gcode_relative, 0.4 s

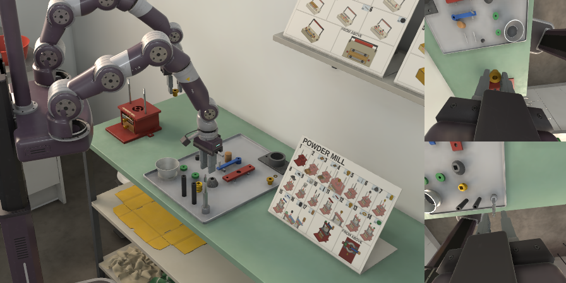R 501 -254 1035, 0 -1 -100, 41 -91 1, 26. L 494 109 1158, 0 0 -100, -100 -1 0, 26. Base. Camera -104 -2015 2276, 28 80 -52, 94 -33 0

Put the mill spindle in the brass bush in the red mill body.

T1 G91 G1 X-6.9 Y0.5 Z0.2 A0.3 B0.2 C-1.8 S26.5
T2 G91 G1 X0.0 Y0.0 Z0.0 A0.0 B0.0 C0.0 S0.0
